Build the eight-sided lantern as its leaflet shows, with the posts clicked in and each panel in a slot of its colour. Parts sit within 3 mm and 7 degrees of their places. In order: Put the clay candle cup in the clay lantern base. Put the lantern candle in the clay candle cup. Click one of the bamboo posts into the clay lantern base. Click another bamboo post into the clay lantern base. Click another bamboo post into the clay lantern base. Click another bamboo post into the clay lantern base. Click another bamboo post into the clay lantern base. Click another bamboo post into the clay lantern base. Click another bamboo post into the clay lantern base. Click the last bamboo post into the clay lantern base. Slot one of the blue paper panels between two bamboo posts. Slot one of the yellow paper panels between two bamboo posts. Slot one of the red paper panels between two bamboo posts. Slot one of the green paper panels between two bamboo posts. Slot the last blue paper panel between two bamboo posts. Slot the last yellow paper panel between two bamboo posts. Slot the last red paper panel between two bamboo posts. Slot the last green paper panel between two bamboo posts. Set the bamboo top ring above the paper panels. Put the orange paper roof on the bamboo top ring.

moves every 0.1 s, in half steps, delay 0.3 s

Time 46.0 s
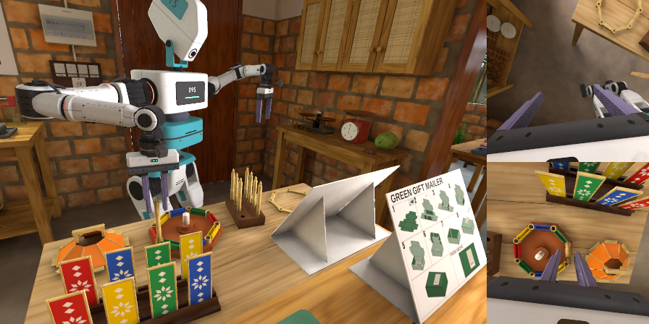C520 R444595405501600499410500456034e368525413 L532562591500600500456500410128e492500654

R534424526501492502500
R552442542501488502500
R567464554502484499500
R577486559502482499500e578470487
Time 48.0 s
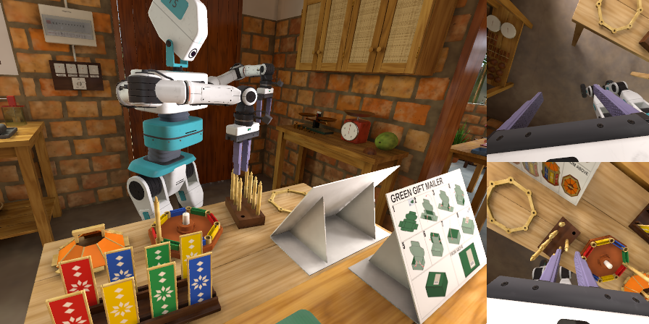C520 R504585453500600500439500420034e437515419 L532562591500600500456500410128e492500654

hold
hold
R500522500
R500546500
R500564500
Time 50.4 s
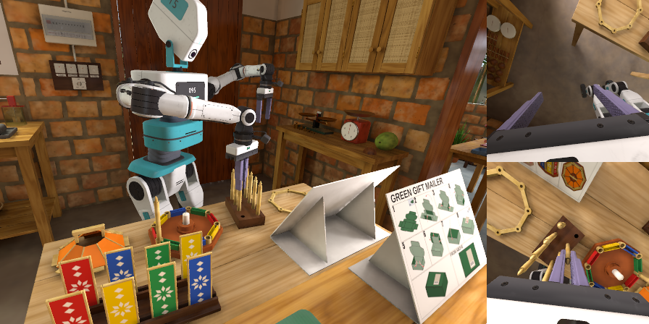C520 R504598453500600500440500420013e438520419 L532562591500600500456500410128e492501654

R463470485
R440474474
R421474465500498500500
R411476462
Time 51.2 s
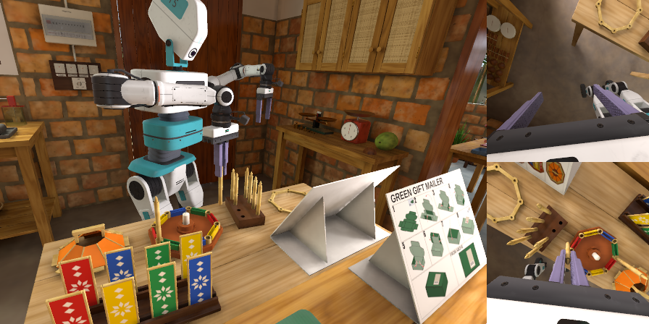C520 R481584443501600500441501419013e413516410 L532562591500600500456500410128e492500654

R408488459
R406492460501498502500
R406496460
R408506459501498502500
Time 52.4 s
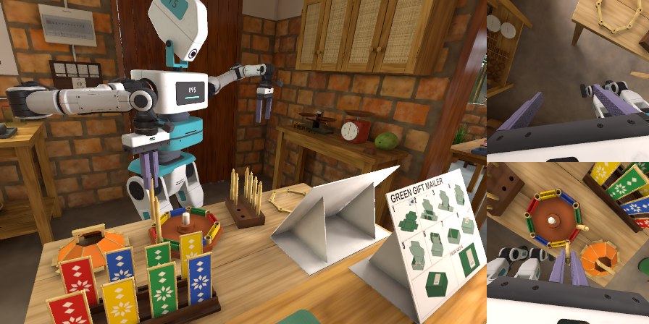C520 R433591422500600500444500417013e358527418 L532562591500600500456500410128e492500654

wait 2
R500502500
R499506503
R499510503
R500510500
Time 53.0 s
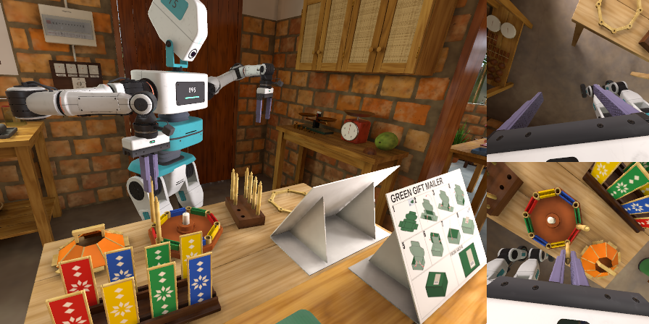C520 R433591422500600500444500417013e358527418 L532562591500600500456500410128e492501654

R499510498
R500510500
R500510500
R500510500
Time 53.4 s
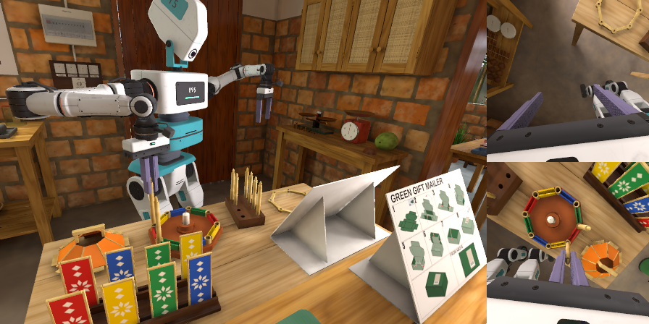C520 R433593422500600500444500417013e358527418 L532562591500600500456500410128e492501654

R500512500
R500510500
R500510500
R500510500
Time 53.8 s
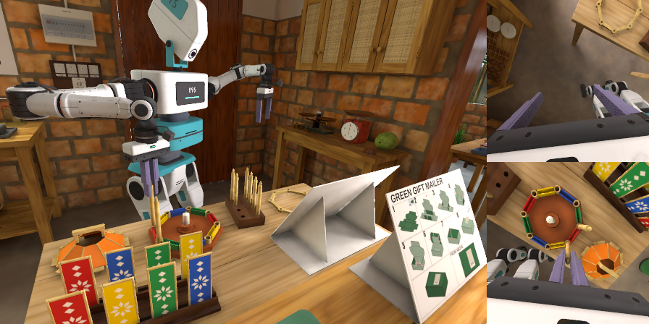C520 R433595422500600500444500417013e358527418 L532562591500600500456500410128e492501654

R500510500
R500510500
R500510500
R500510500
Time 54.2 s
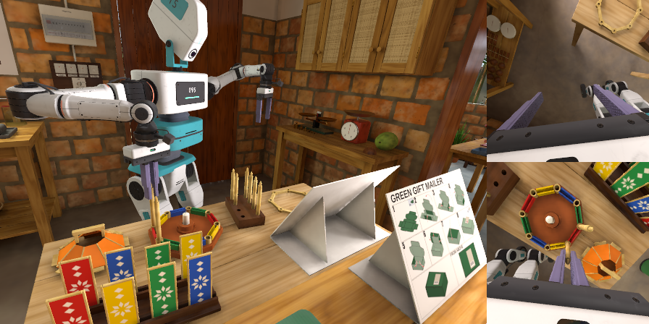C520 R433598422500600500444500417013e358527418 L532562591500600500456500410128e492501654

R500514500
R499518498
R499522498
R499502498
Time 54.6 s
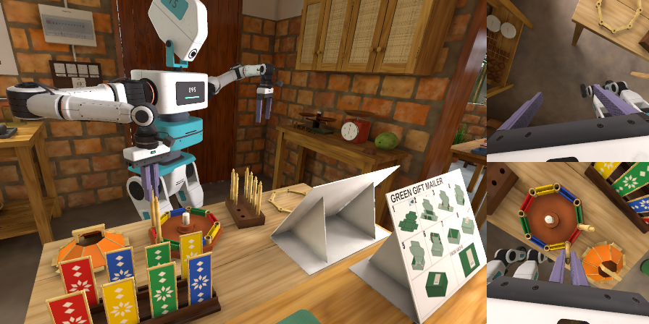C520 R433599422500600499444499417013e359527418 L532562591500600500456500410128e492500654

hold
hold
hold
hold
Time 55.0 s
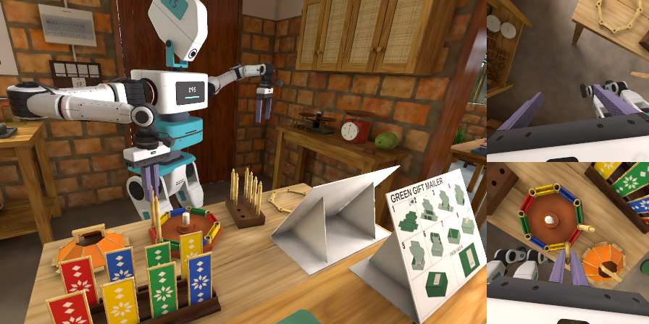C520 R434599422500600500444500417013e358527418 L532562590500600500456500410128e492501654

hold
R498498501
R498496501
hold
hold
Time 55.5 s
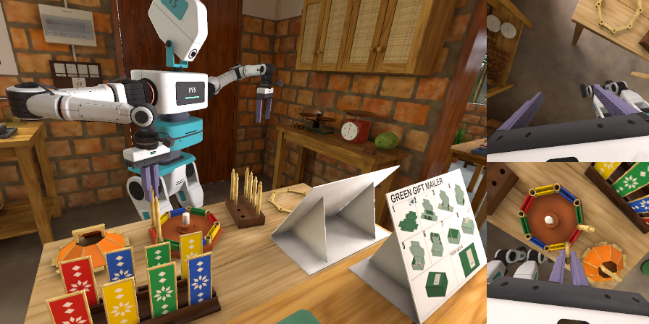C520 R433599422500600500444500417013e358527418 L532562591500600500456500410128e492501654

R500500500500500500500
hold
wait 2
R500500500500500500521
hold
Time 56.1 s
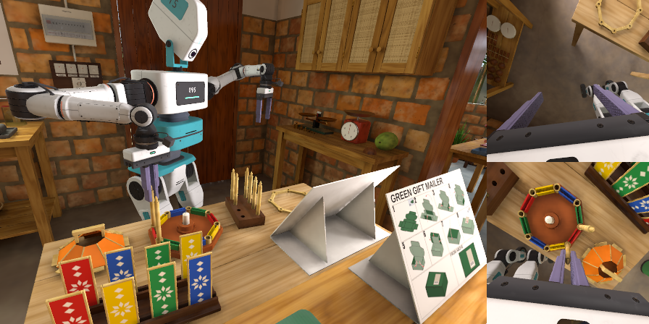C520 R433599422501600500444500417013e358527418 L532562591500600500456500410128e492500654

hold
hold
hold
hold
hold
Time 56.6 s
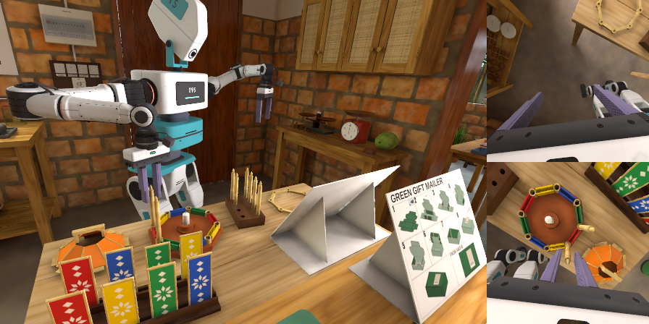C520 R433599422501600500444500417034e358527418 L532562591500600500456500410128e492501654

hold
R498476501
R498452501
R500436500
R503430501501500502500
R513442508
R529464518
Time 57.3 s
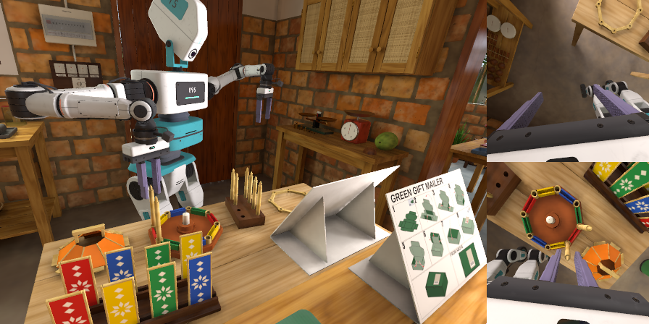C520 R433592422501600500444500417034e358527418 L532562591500600500456500410128e492501654

R551484531
R569498542500502500500
R582506548
R585508552500502500500
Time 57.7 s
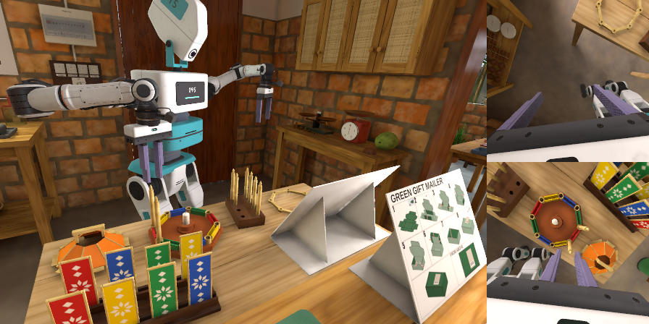C520 R438581425500600500444500417034e366524414 L532562591500600500456500410128e492500654

R586506554e608476483
R587504553500502500500
R587504553501502497500
R586508554501502497500
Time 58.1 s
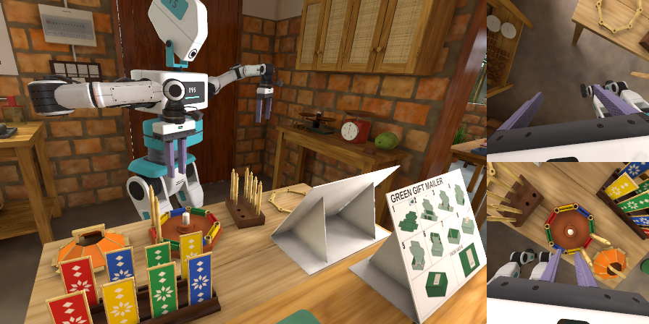C520 R458582438499600499443499418034e390520408 L532562591500600500456500410128e492501654

R587506553
R587506553501502497500
R585504552501504497500e592490530
R582504548
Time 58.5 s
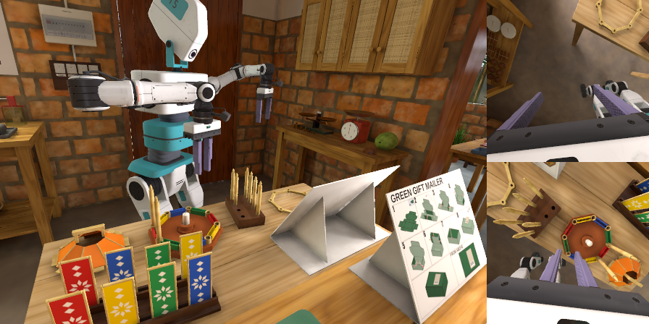C520 R475583448499600499442499419034e414517410 L532562591500600500456500410128e492501654

R568504540
R553504531
R534502520
R519502513
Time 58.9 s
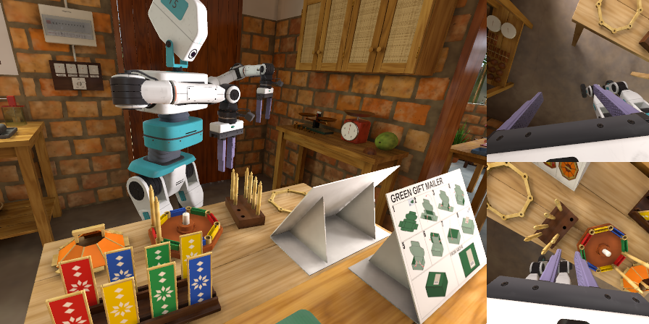C520 R495585461499600500440499420034e434516418 L532562591500600500456500410128e492501654

R508500506
R502500499500502500500
hold
R500500500
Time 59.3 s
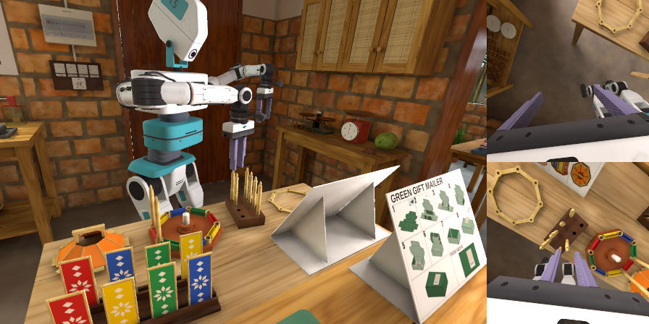C520 R500585464500600500440500420034e439516421 L532562591500600500456500410128e492501654

hold
hold
R500522500
R500546500
R499564498
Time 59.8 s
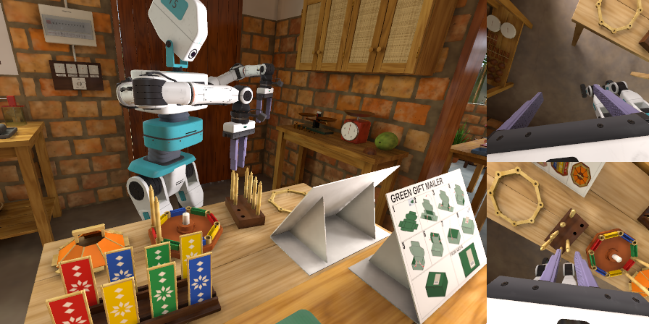C520 R500586464500600500439500420034e439516421 L532562591500600500456500410128e492501654

R500570500
R500556500
R500536500
R500516500
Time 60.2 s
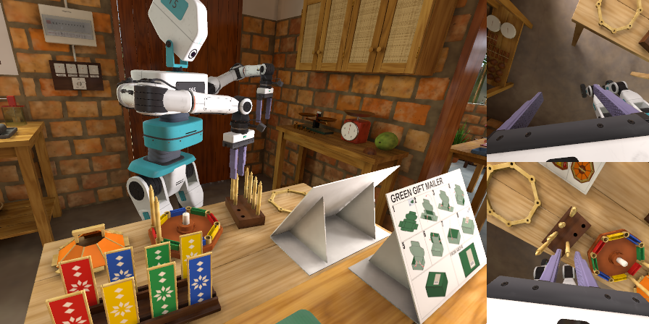C520 R500600464499600500440499420034e440522420 L532562591500600500456500410128e492501654

hold
hold
R500500500500500500466
hold
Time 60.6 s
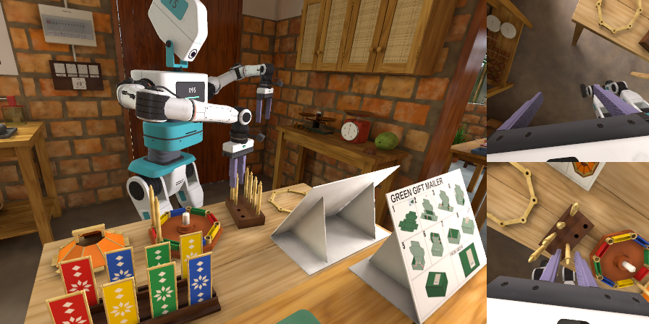C520 R500603464500600500440500420034e440525421 L532562591500600500456500410128e492501654

hold
hold
hold
hold
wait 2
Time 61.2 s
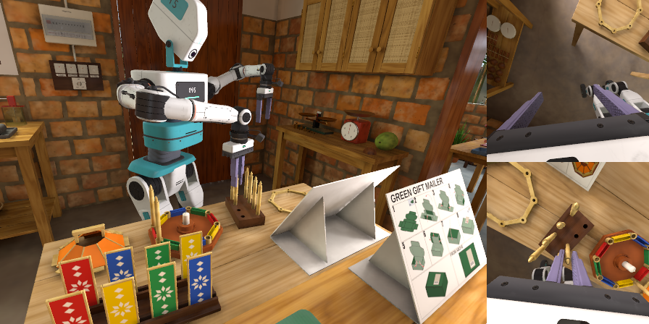C520 R500603464500600500440500420013e440525421 L532562591500600500456500410128e492501654

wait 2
R500478500
R500456500
R500448500
R496454495e490472495
R486464477500498500500
